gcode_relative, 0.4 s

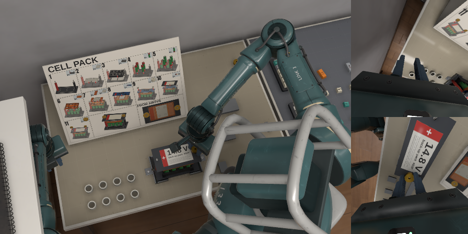R 326 -86 905, 1 0 -100, 99 13 1, 22. L 568 273 918, -1 0 -100, -20 -98 0, 26. Base. Camera 11 309 2144, 32 -31 -90, -67 -74 2

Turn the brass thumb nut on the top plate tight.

T1 G91 G1 X0.6 Y-0.3 Z-0.2 A0.0 B0.5 C-46.9 S0.0
